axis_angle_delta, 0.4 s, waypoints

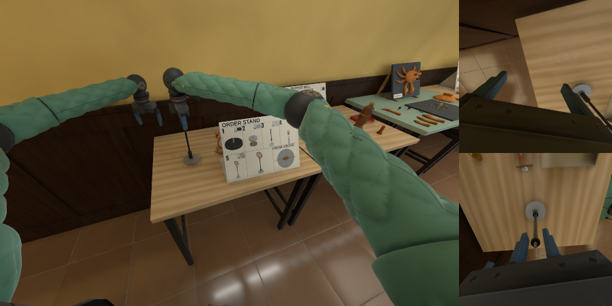R 787 301 234, 0 0 -100, -84 -54 0, 29. L 880 539 183, 0 0 -100, 0 -100 0, 110. Camera 151 16 613, 76 7 -64, 10 -100 0

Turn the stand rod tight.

right position: 0.0 0.1 0.0; rotation: 0.00 0.00 1.00 53.0
